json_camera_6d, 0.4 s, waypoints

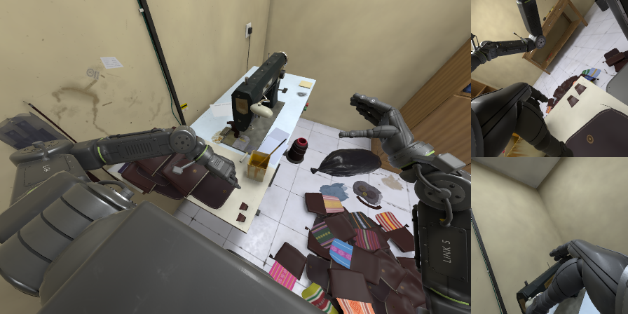R 263 -94 358, -85 -33 41, 42 -90 15, 81, tips 13 -10 103, 18 89 104, 3 90 105, -11 90 102, -24 88 86. L -29 83 532, 21 53 82, -86 -31 42, 59, tips 13 11 103, 13 -86 105, 6 -37 62, -8 -34 55, -18 -33 50. Camera 1329, 0 -61 -79
{"right": {"position": [0.263, -0.094, 0.358], "rotation": [-0.322, -0.301, -0.898, 0.417, -0.896, 0.151], "gripper": 0.081, "thumb": [0.013, -0.010, 0.103], "index": [0.018, 0.089, 0.104], "middle": [0.003, 0.090, 0.105], "ring": [-0.011, 0.090, 0.102], "little": [-0.024, 0.088, 0.086]}, "left": {"position": [-0.029, 0.083, 0.532], "rotation": [-0.473, 0.791, -0.387, -0.856, -0.308, 0.416], "gripper": 0.059, "thumb": [0.013, 0.011, 0.103], "index": [0.013, -0.086, 0.105], "middle": [0.006, -0.037, 0.062], "ring": [-0.008, -0.034, 0.055], "little": [-0.018, -0.033, 0.050]}}

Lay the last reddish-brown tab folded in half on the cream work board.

{"done": true}
